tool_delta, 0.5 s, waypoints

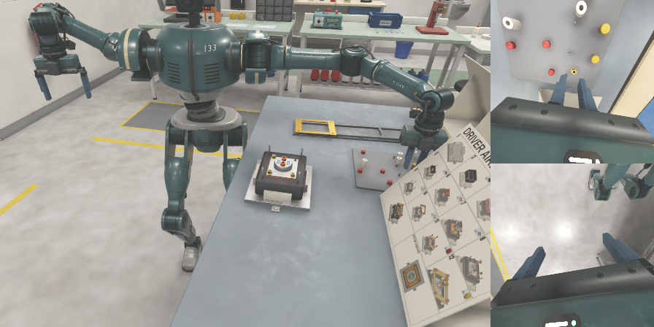R -558 369 935, 0 100 0, 99 0 14, 110. L 512 526 779, -1 100 0, 96 1 -27, 22. Base. Camera 604, 0 56 83, 100 -1 0

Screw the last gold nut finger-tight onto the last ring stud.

R500500500 L500504554500499497500 B500500500
